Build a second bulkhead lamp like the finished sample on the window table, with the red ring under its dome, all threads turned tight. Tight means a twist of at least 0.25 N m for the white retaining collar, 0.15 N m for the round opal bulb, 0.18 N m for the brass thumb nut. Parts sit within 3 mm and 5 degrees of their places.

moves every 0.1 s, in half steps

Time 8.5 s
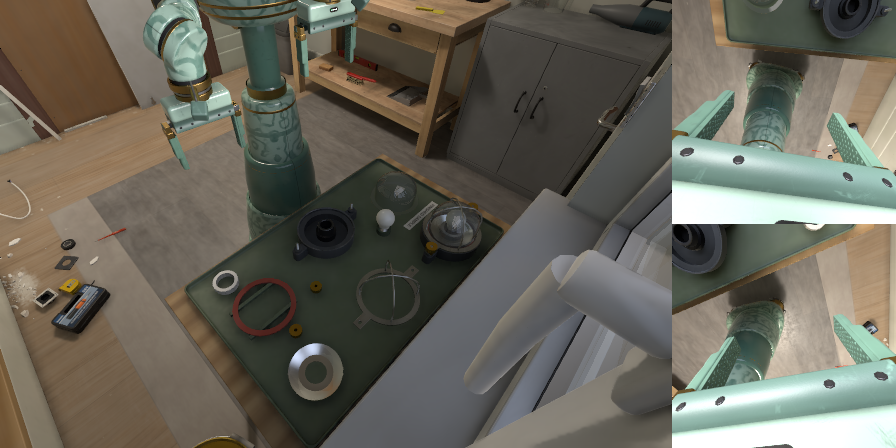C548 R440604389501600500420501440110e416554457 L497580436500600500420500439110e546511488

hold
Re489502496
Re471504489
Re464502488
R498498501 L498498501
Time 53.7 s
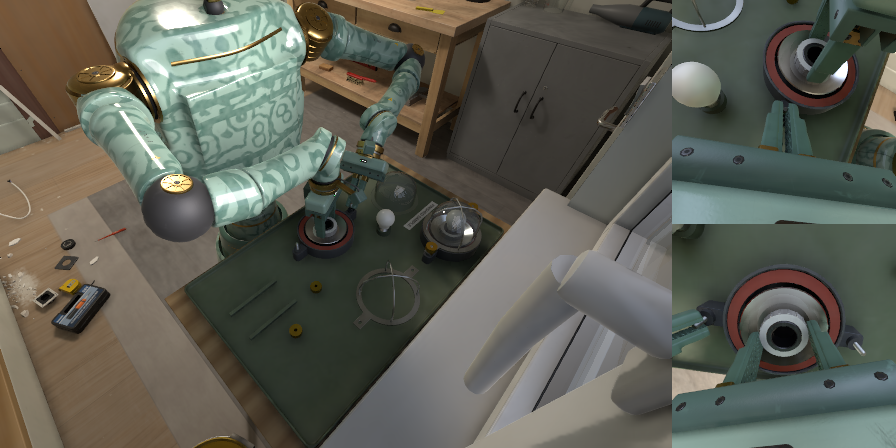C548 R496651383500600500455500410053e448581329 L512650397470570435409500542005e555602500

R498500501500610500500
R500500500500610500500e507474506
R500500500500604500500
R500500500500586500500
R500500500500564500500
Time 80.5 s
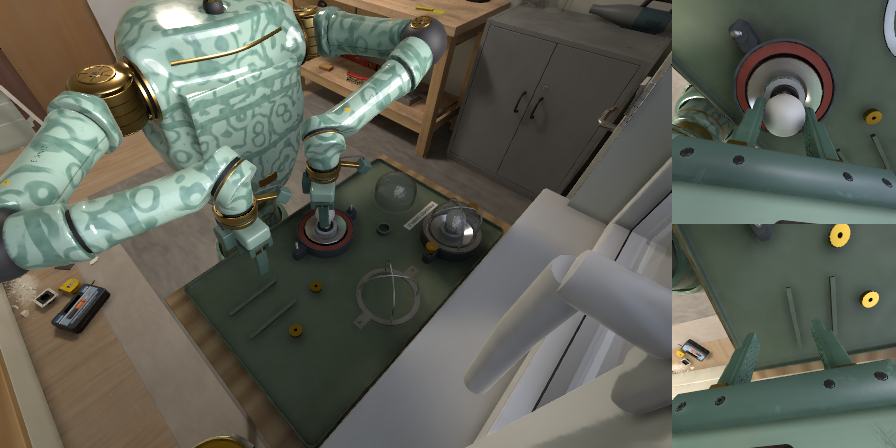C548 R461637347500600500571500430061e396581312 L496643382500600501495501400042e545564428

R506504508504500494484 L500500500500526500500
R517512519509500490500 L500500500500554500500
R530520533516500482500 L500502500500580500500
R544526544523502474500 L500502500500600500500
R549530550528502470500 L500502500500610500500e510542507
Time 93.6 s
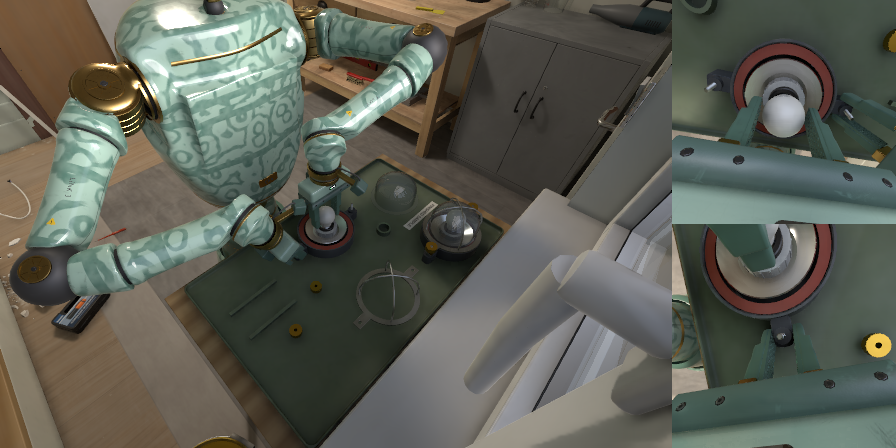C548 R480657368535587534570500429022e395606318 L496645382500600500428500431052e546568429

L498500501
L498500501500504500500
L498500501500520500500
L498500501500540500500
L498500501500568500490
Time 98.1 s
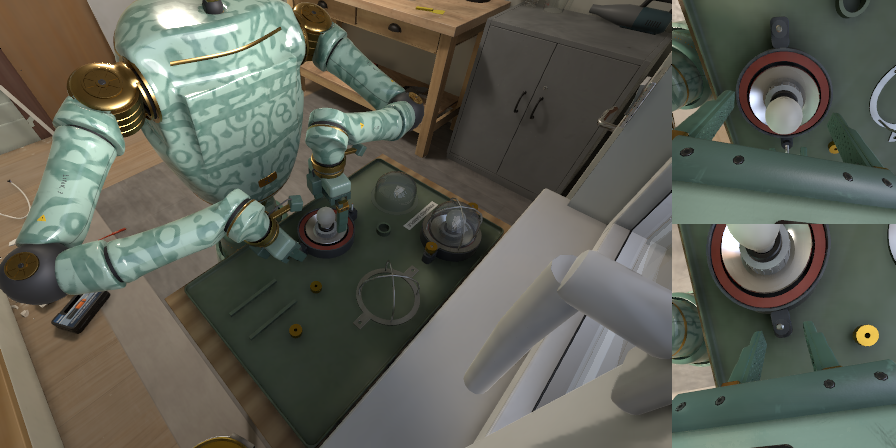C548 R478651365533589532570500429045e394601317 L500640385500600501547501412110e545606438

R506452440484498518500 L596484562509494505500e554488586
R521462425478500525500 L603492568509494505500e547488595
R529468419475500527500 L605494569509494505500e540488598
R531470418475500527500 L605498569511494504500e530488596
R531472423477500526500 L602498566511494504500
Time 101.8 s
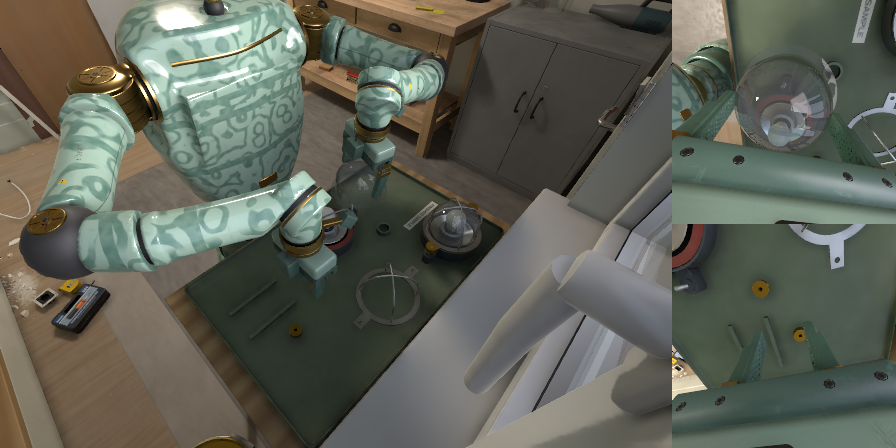C548 R489637333500600500570500429045e418581315 L514622394492599514555516418108e556588448

L409460438
L411482439
L431504454
L463522475
L487526490
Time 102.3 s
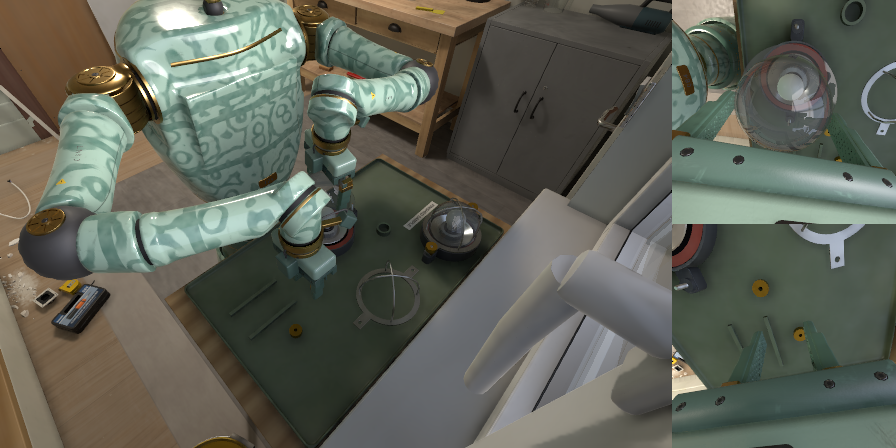C548 R489637333500600500570500429045e418581315 L496622381492599514555516418108e546584428

L497514499
hold
hold
L501514502
L501536502
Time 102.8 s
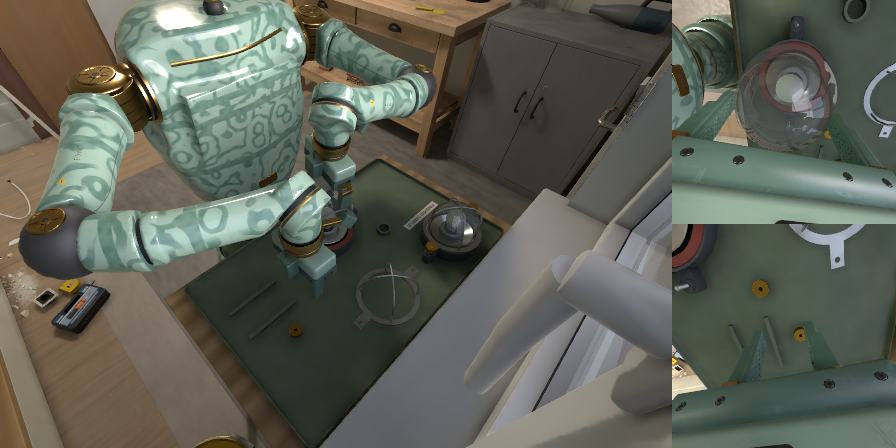C548 R489637333500600500570500429045e418581315 L496625381491599513555516418108e545587429

L501560502e491562510
L499574503
L499566503497500499500
L499546503
L500530500
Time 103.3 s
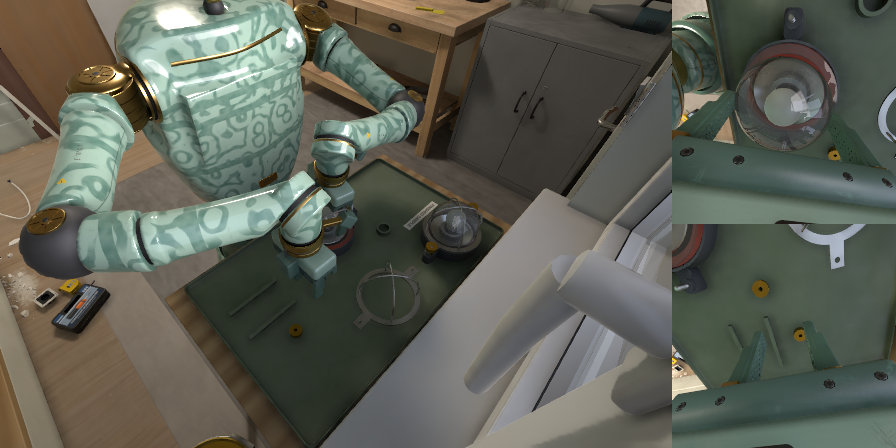C548 R489637333500600500570500429045e418581315 L497641382491599512555515418108e543603432

L500520500
hold
hold
hold
L498500501500500500510
hold
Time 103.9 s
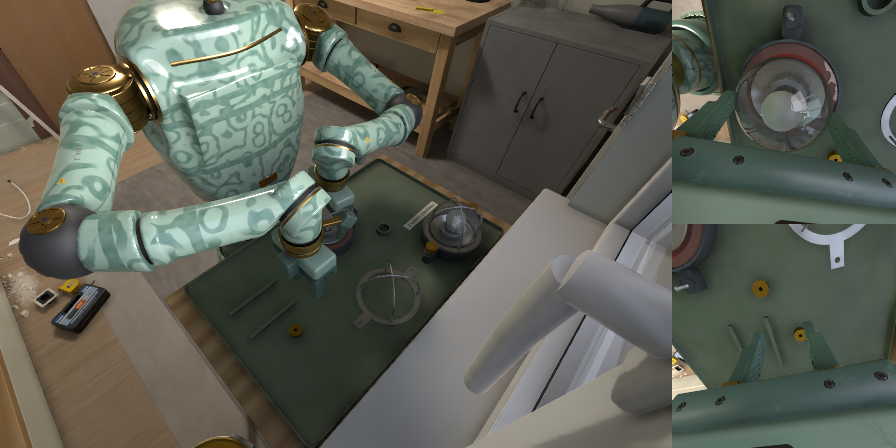C548 R489637333500600500570500429045e418581315 L496643382491599513555515418109e542605432

L500490500499496498500
L502472499499492498500
L511448486500470496500
L525424467501434488500
L543424444500406485500
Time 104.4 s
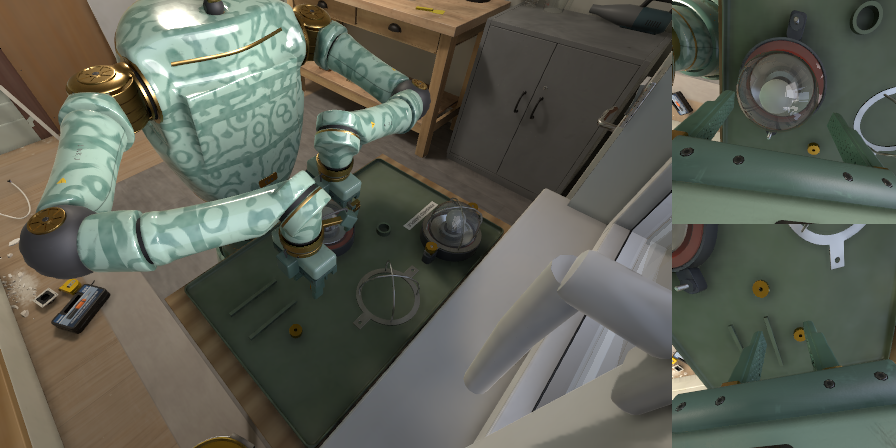C548 R489637333500600500570500429045e418581315 L499632378493599511575512436110e545593429

L562452422498398486500e496432477
L575480407497396488500e483462472
L580502401497394488500
L579512401495396489500
L575514407493400490500
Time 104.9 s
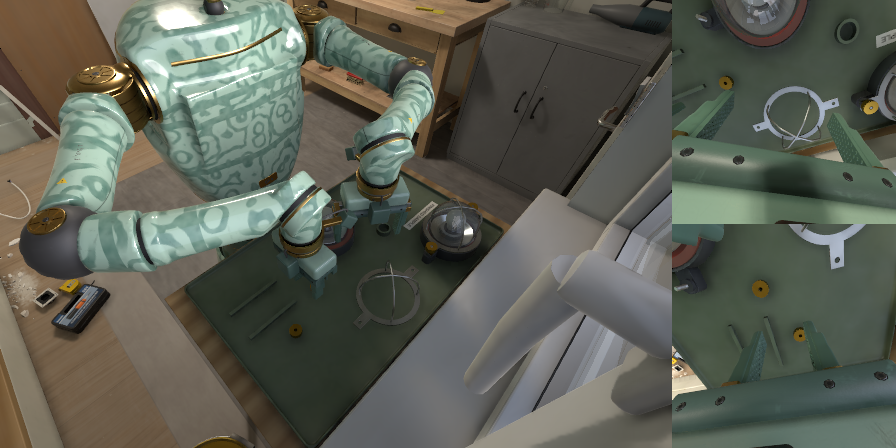C548 R489637333500600500570500429045e418581315 L520627353497600504595502530110e539581421

L564510423494416492500
L544504445495442494500
L524500470496468495500
L509500490497488497500
hold
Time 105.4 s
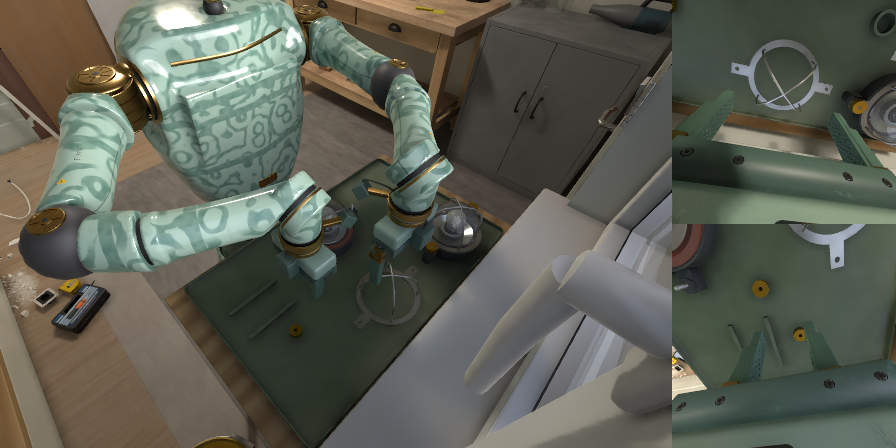C548 R489637333500600500570500429045e418581315 L530628340500600500570500571110e530578413

hold
hold
hold
L498502501
hold
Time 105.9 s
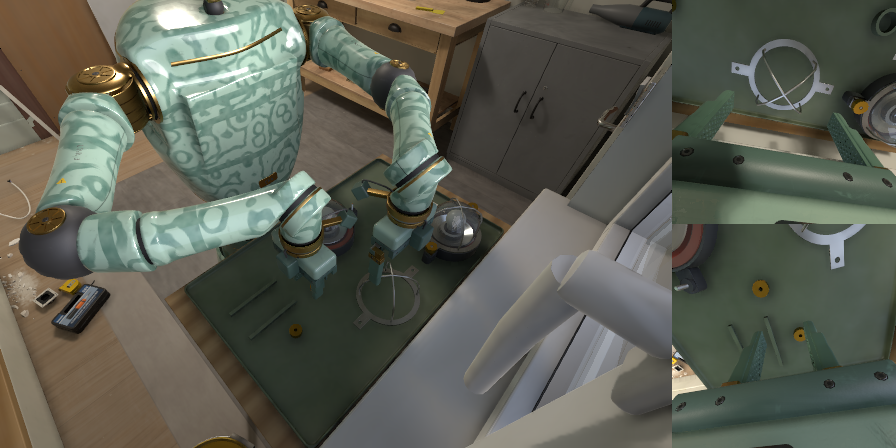C548 R489637333500600500570500429045e418581315 L530629340500600500571500571110e530579413

hold
hold
L500514500500500500460
L500530500500500500460
L500546500500500500460
L499554503500500500472
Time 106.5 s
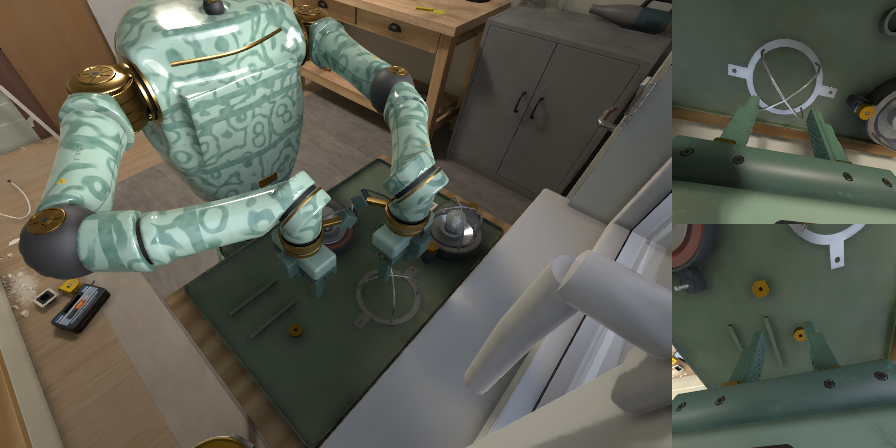C548 R489637333500600500570500429045e418581315 L530635340500600500571500571053e530582413

L499544503
L500528500
L498514501
hold
hold
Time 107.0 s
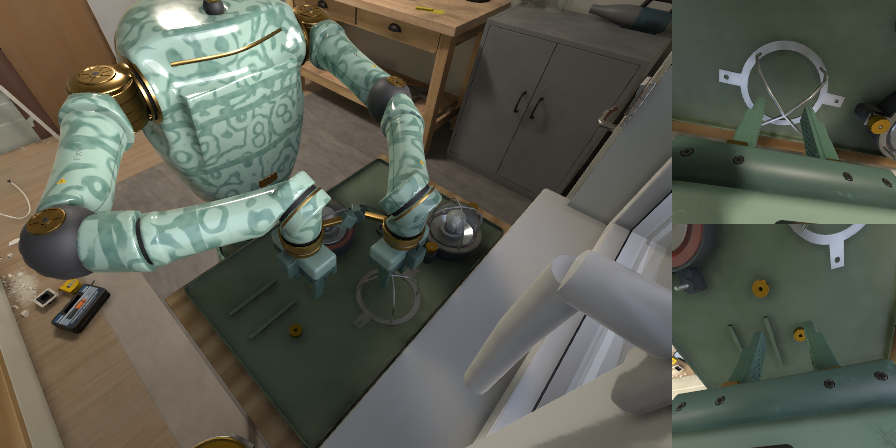C548 R489637333500600500570500429045e418581315 L530642340500600500571500571042e529587413

hold
hold
L500498500
L502496499
hold
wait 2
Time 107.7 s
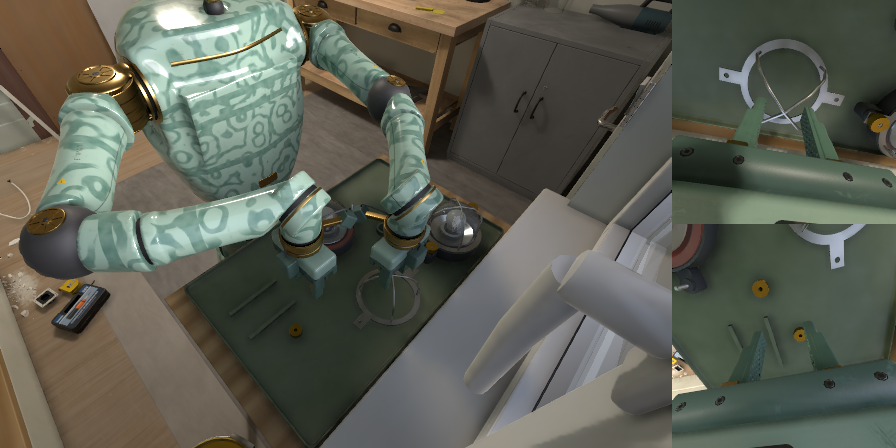C548 R489637333500600500570500429045e418581315 L531642340500600500570500571042e529586413

L499498503500500500472
hold
hold
hold
L498490501
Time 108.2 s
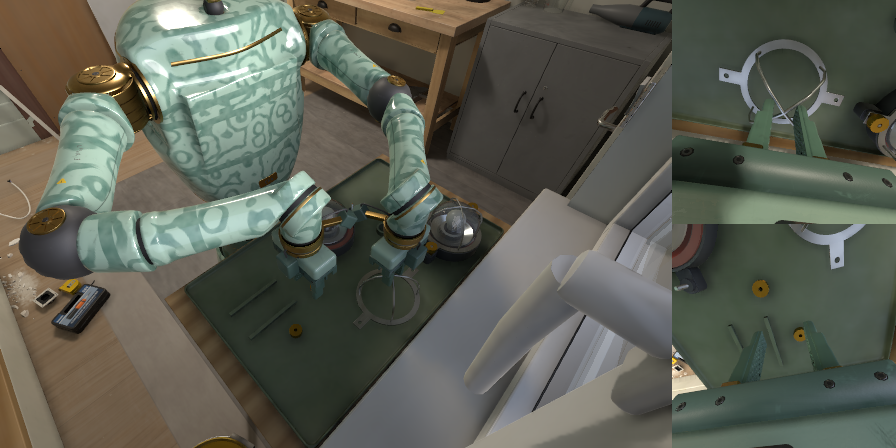C548 R489637333500600500570500429045e418581315 L530642340500600500570500571024e529586413

L498476501
L493452510
L484426523
L471410537e539450529
L456412555500502500500e544442535
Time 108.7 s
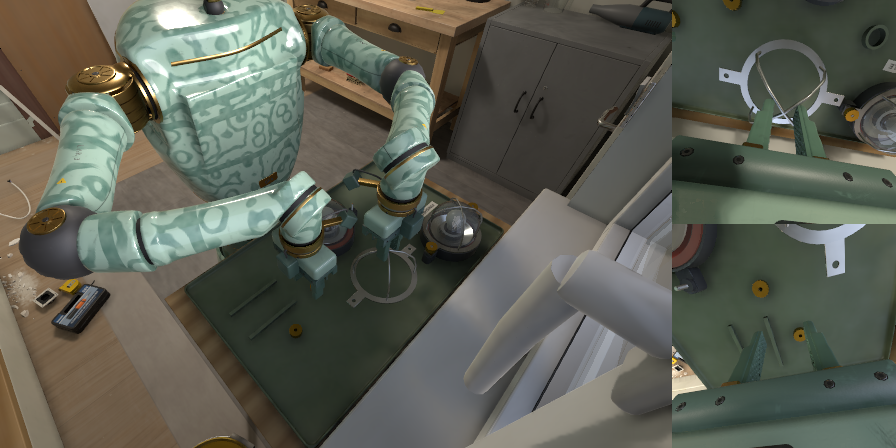C548 R489637333500600500570500429045e418581315 L526624346500600499571500571024e535579417

L447420568
L439430575
L435440580
L432448583
L429460586503502501500
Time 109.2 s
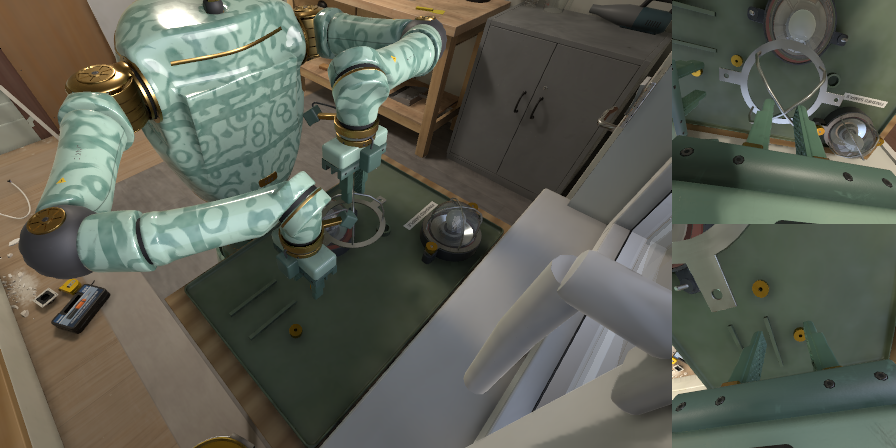C548 R489637333500600500570500429045e418581315 L508608367501600499571500570024e545564428

L427472592
L430490588
L435514580
L452530559
L474534531
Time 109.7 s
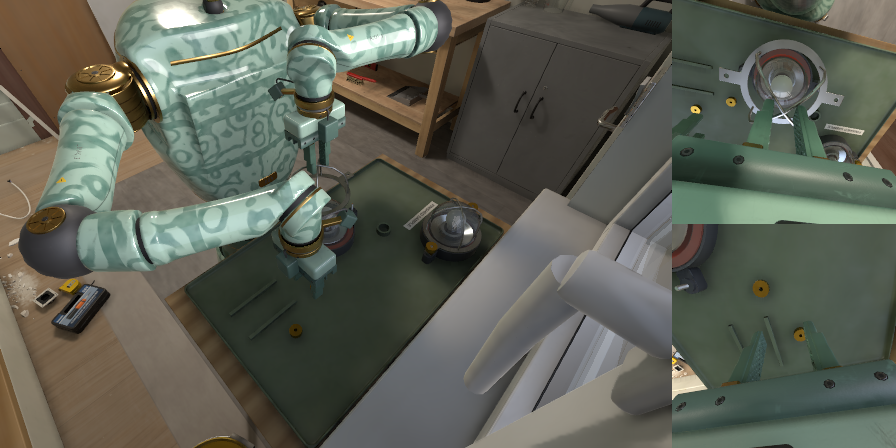C548 R489637333500600500570500429045e418581315 L492610386501600499572500570024e547558433

L489526514
L495512504
hold
hold
R503506512 L506506495
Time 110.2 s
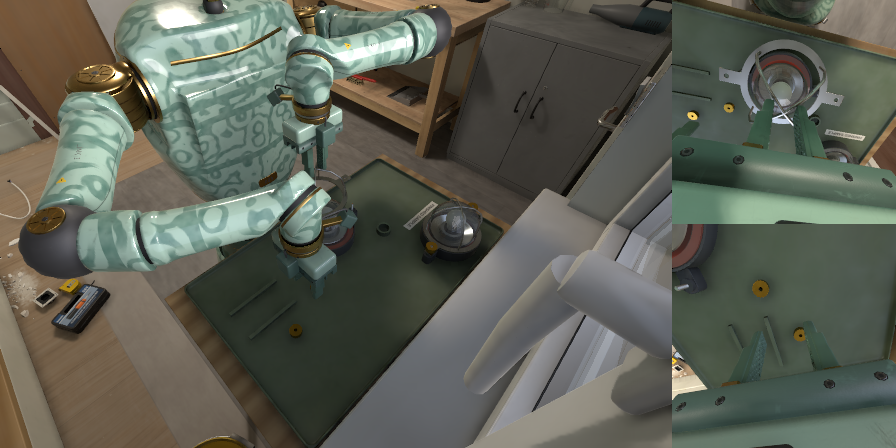C548 R489637333500600500570500429045e418581315 L491613387500600500572500570024e547560432

R504516524 L514518487
R509530540 L520536480
R511536550 L521550478
R509532544 L515550485
R505520531 L505542496
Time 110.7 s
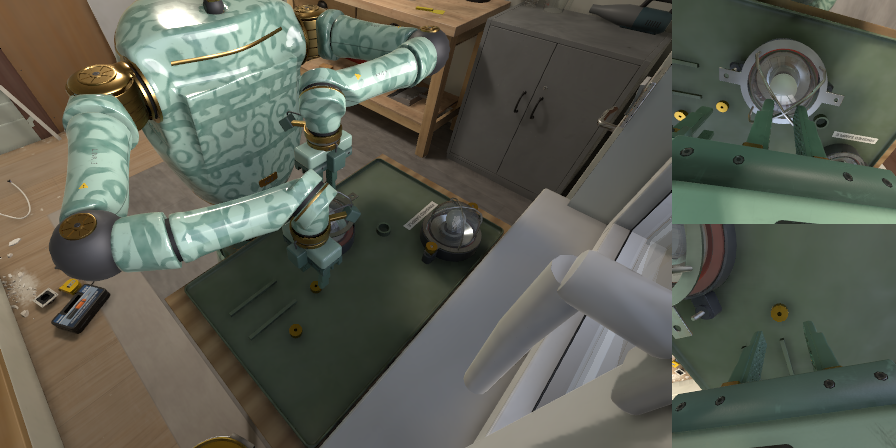C548 R491645344500600500570500429045e423585317 L496624382500600500572500570024e548569432

R500508515 L498530501
L498520501
R501500502 L498516501
L500512500
hold
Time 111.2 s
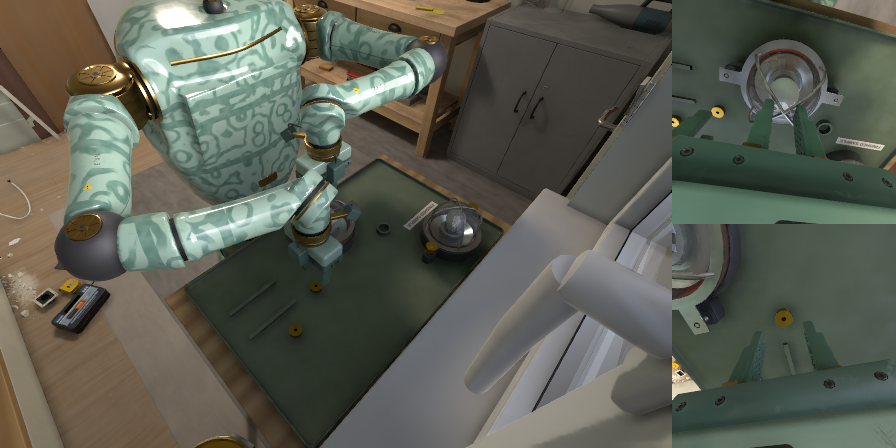C548 R492646345500600500570500429045e424586317 L496630382500600500572500570024e549574432

hold
hold
R498514501 L501506502
R498530501 L501514502
R498546501 L498516501
R498554501 L498514501
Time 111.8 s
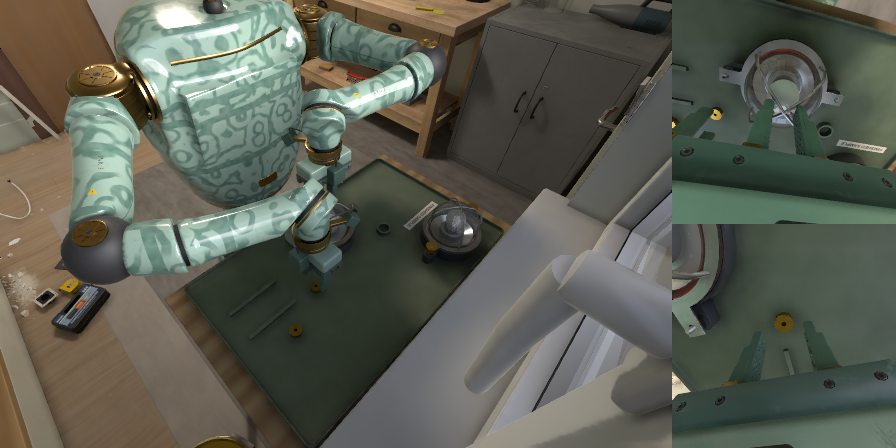C548 R492652345500600500570500429045e424590318 L496632382500600500572500570024e549576432

R498546501e499536507 L498508501
R500528500e498526505
R500512500
hold
hold
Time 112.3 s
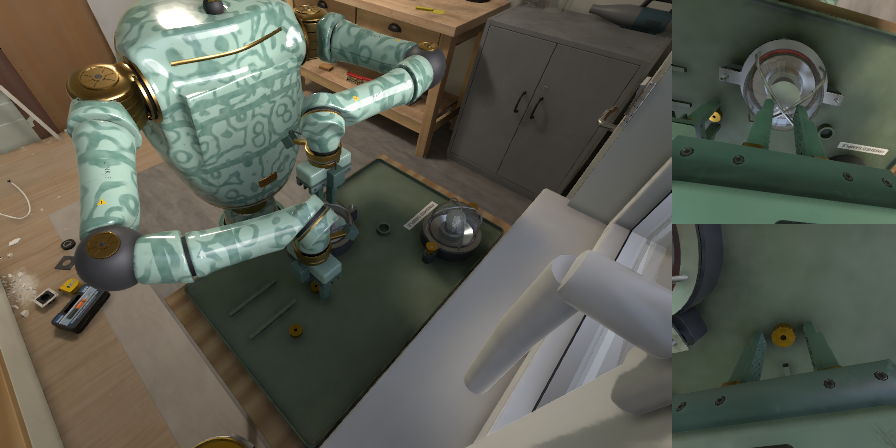C548 R492659345500600500570500429045e424596319 L496633382500600500572500570024e549577432

R498500501500500500468 L500500500500500500521
hold
hold
hold
L499496503
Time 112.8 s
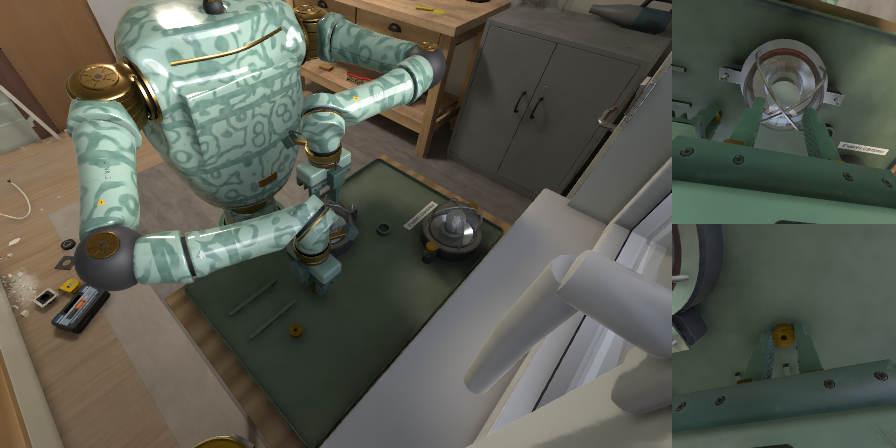C548 R491659345500600500570500429024e424596319 L496633382500600500572500570045e549577432

L499484503500494500500
R500496500 L503470503500482500500
R501482502 L516464517500448500500
R502462504 L533468534500412500500e527450545
R504436514 L545482548500394500500e531456559
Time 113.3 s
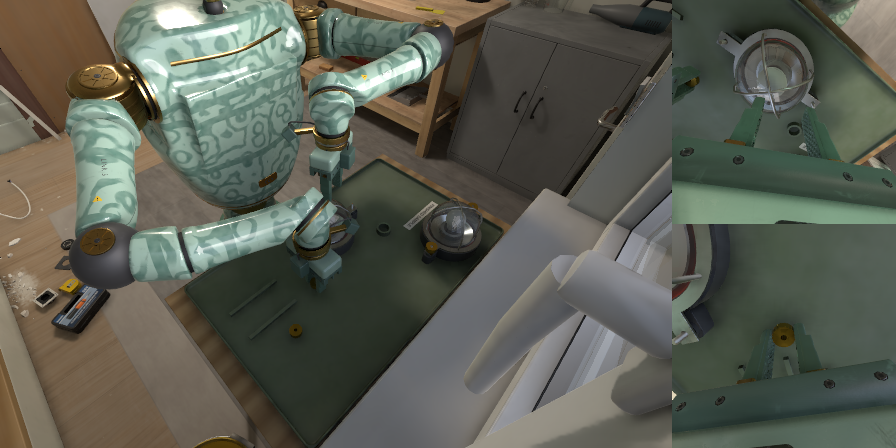C548 R492653345500600500570500429024e424593318 L501626387500600499530501595045e552568437

R509414525 L552496553500388500500
R518408545 L555506554500386500500
R527412565 L555510554500386500500
R532424582 L555514554500386500500
R537440593 L553516555502386499500
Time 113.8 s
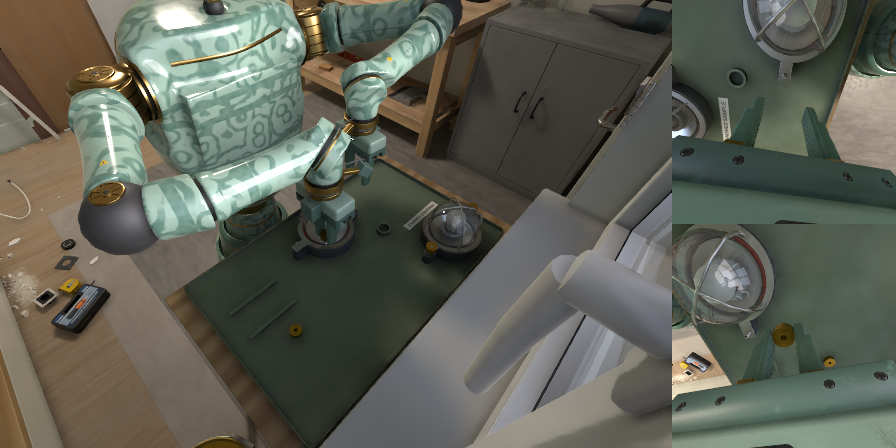C548 R498631362500600500570500429024e435577321 L516629402500600499429501570045e559560457

R540460598 L552516553503388501500
R540476605 L554516552500386500500
R541492607 L552516553500386500500
R542508604e573506566 L552516553500388500500
R536532591 L552514551502392499500
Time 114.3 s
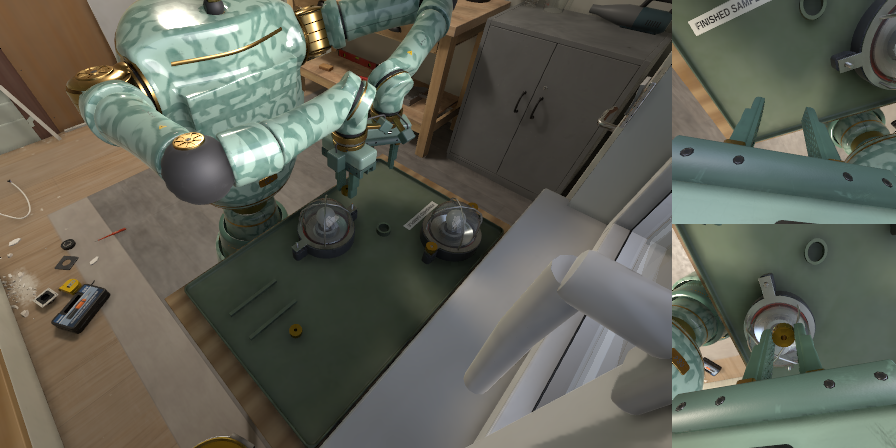C548 R509628391499600500570500429024e456570337 L531634417500600499405500469045e561558478

R529550575 L547512547502400499500
R518550545 L535508535500424500500
R506538517 L521504521500452500500
R499522503 L509500509502478499500
L501498502502494499500
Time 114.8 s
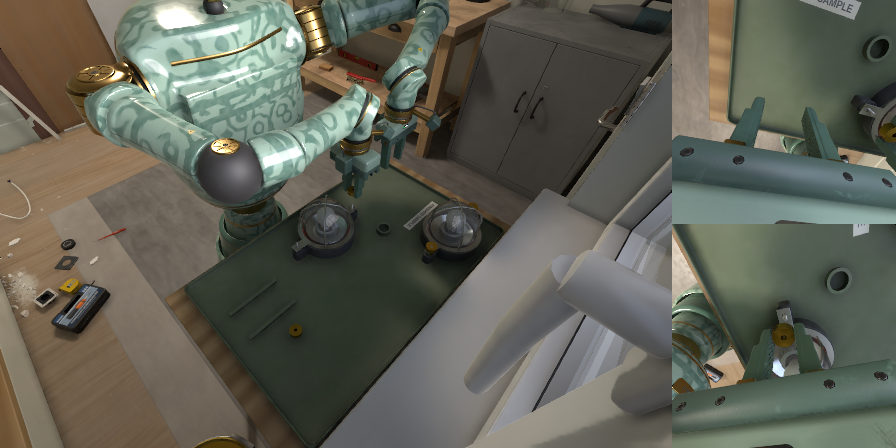C548 R512638399500600500570500429024e463578345 L538635424500600500432500426045e560558490

R500500500
hold
R500502500
R499514498
R499526498
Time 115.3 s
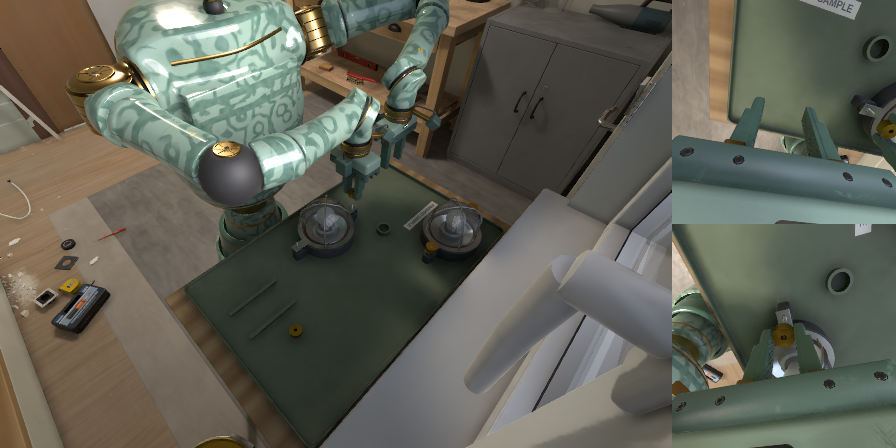C548 R512641399500600500570500429024e463579345 L538635424500600500432500426045e560558489

R500528500
R498526501
R498520501
R498516501
R500508500
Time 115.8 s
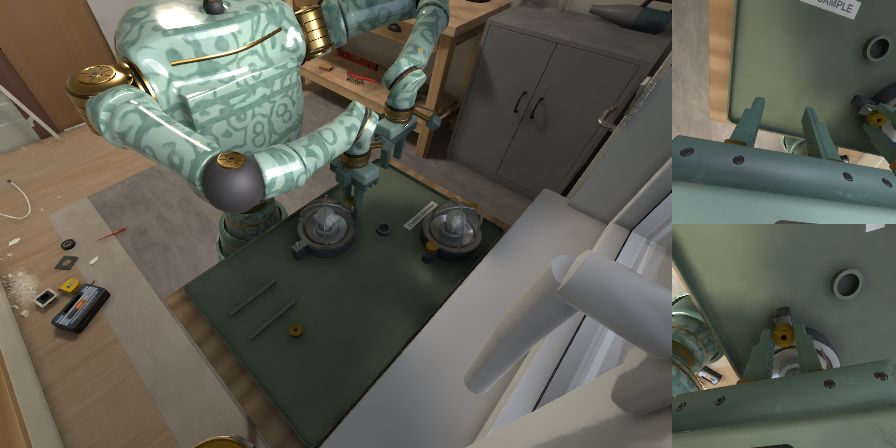C548 R512647399500600500570500429024e463584345 L538635424500600500432500427045e560558489

hold
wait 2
R498504501
R498508501
R500510500
R500510500
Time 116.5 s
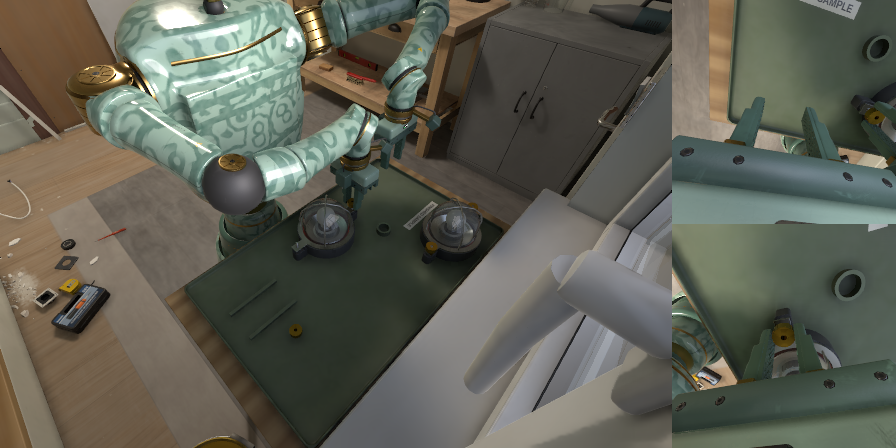C548 R512648399500600500570500429024e463585345 L538635424500600500432500427045e560558489

R498506501
hold
hold
R498500501500500500512
hold
hold
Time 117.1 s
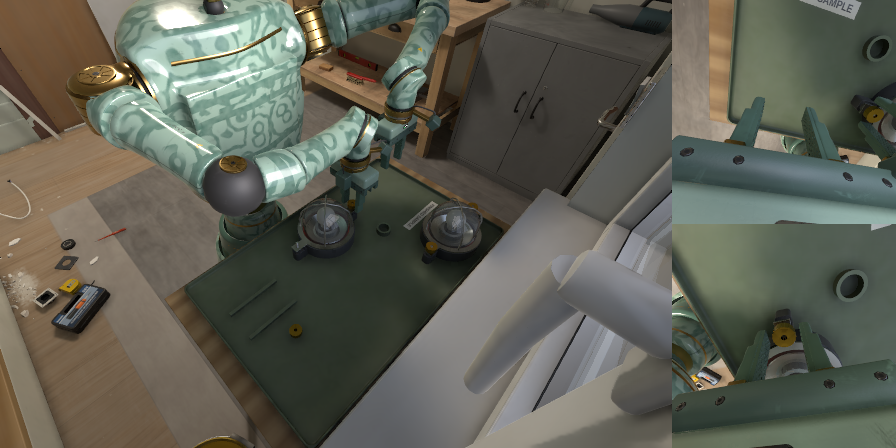C548 R512649399500600500570500429036e463586345 L538635424500600500432500427045e560558489

hold
R500488500500498500500
R500470500500492500500
R498444495500474500500
R493414485500448500500e491462484
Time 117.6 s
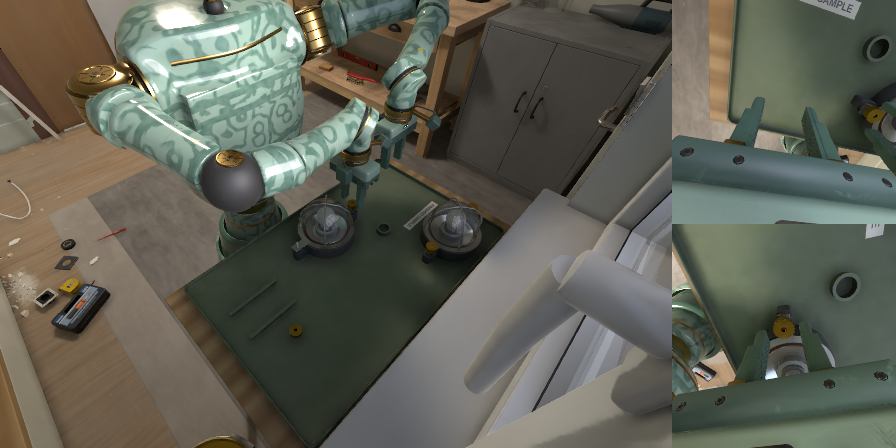C548 R512643398500600500577500436036e463582344 L538635424500600500432500427045e560558489

R484404463500428500500e477464469
R472418432500418500500e457476449
R462448405500416500500e438500436
R455482391498416501500e427528434
R453512385498416501500e421552441
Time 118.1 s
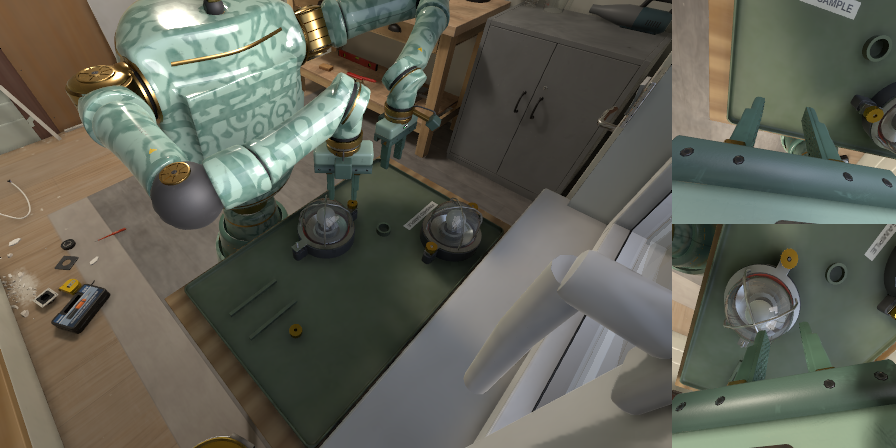C548 R504625378501600500600499506036e450579330 L538635424500600500432500427045e560558489

R453530385498414501500e416566450
R454540387498416501500e416572463
R454548387499416503500e417574476
R455550389499414503500e422574487
R455552389498414501500
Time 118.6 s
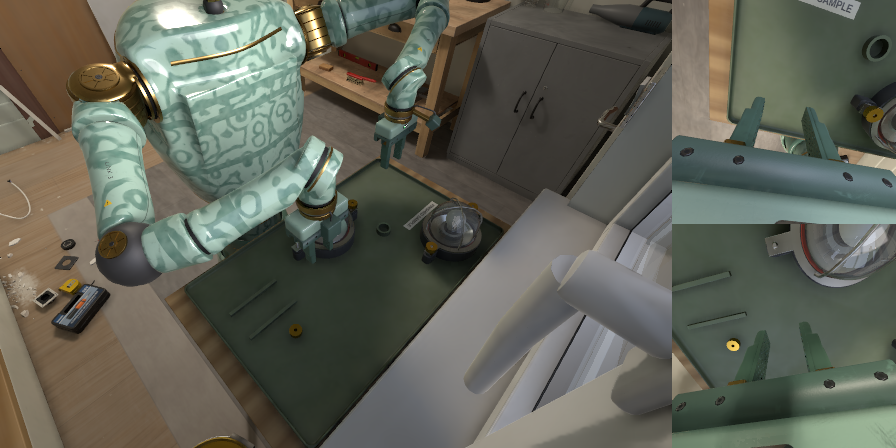C548 R493635347500600501564499577036e427598321 L538635424500600500432500427045e560558489

R455548391498418501500
R454542393498420501500
R460532411498432501500e454536505
R472520438498454501500e470514500
R484508463500474500500
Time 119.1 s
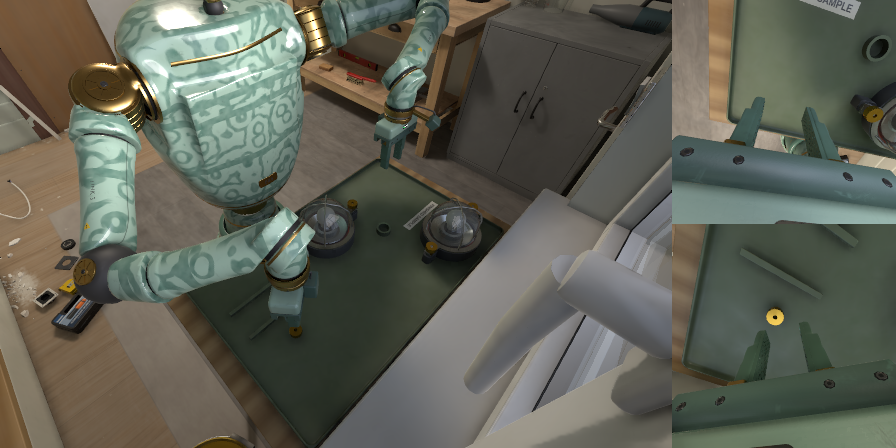C548 R483645322500600500504499600036e413610321 L538635424500600500432500427045e560558489

R493502485
R498500496498498501500
hold
R499500503
R499500503500500500509
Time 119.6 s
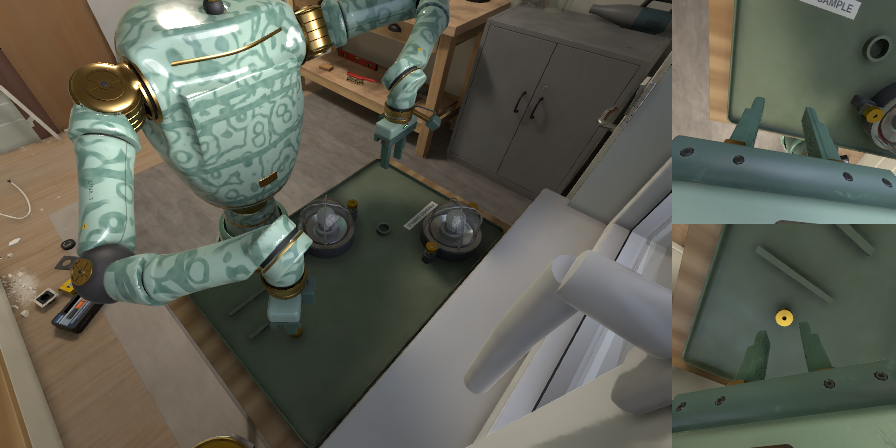C548 R483645320500600500499500600036e413610321 L538635424500600500432500427045e560558489

hold
hold
hold
R500508500
R500522500
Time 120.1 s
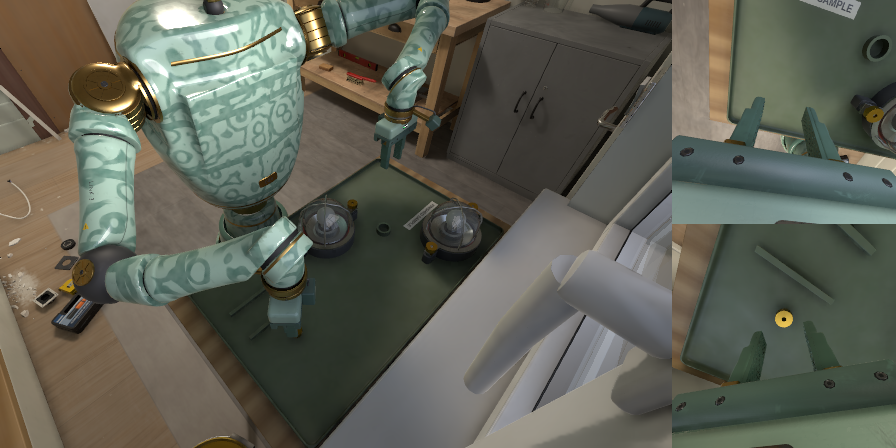C548 R483647320500600500499500600045e413611322 L538635424500600500432500427045e560558489

R498538501
R499552503499500498500
R501552502
R500538500
R500520500
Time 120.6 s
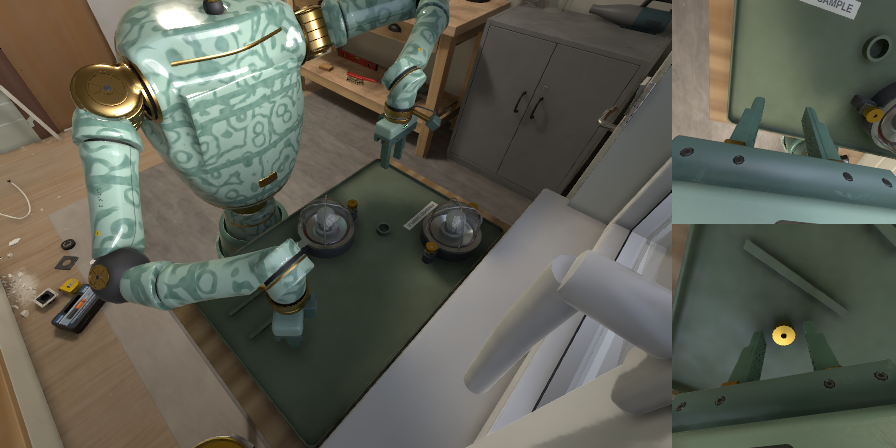C548 R483659320501600500499500600045e412619326 L538635424500600500432500427045e560558489

R498508501
hold
hold
hold
R500500500500500500467
hold
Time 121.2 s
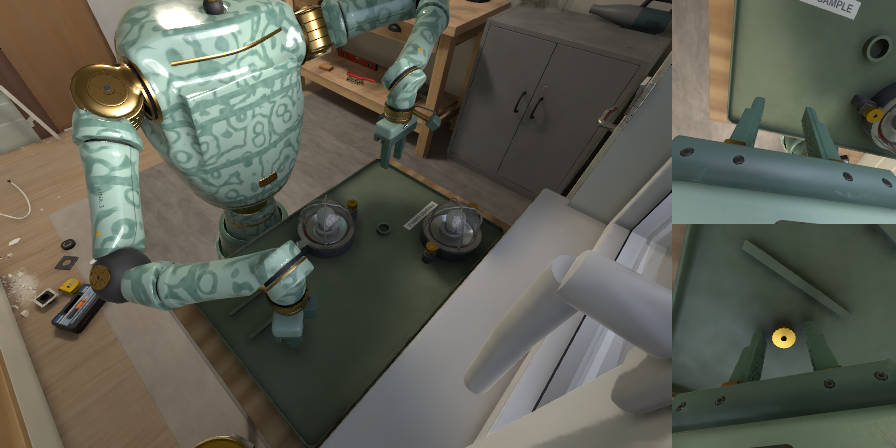C548 R483659320501600500499500600031e412620327 L538635424500600500432500427045e560558489

hold
hold
R499492503500496500500
R499478507500490500500
R499466527500470500500
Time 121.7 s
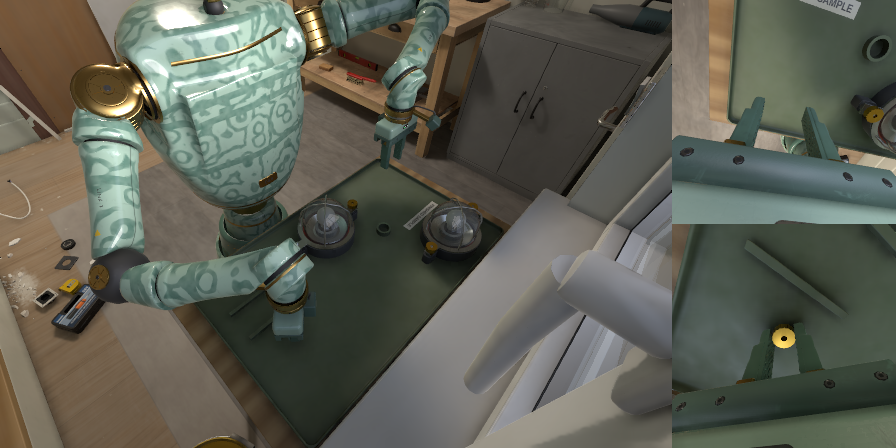C548 R483657321501600500495500600025e412619326 L538635424500600500432500427045e560558489

R498458558500440500500
R497456582501418502500e509490496
R496458598501408502500
R497462606501404502500
R496464609503404501500
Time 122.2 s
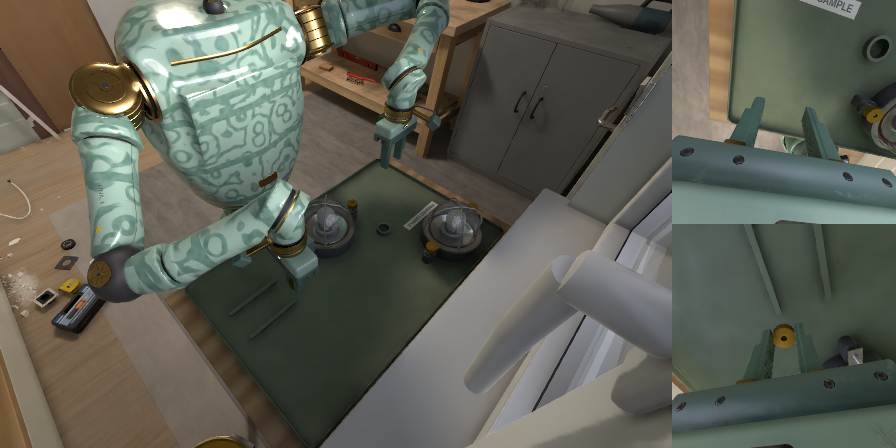C548 R482646343501600499428501570025e415615325 L538635424500600500432500427045e560558489

R495466605503408501500
R497468600503412501500
R497474582501428502500e546492510
R499482555500450500500
R498488529502472499500
